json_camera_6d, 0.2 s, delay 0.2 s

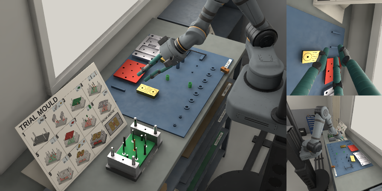R 2 -89 1872, -70 51 50, -64 -14 -76, 31. Base. Camera 1331, -1 -74 -67
{"arm": {"position": [0.002, -0.089, 1.872], "rotation": [0.323, 0.847, -0.422, -0.637, -0.136, -0.759], "gripper": 0.031}, "base": [0.000, 0.000, 0.000]}

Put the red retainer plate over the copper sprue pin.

{"arm": {"position": [0.014, -0.126, 1.937], "rotation": [-0.160, 0.788, -0.594, -0.610, -0.552, -0.568], "gripper": 0.031}, "base": [0.000, 0.000, 0.000]}
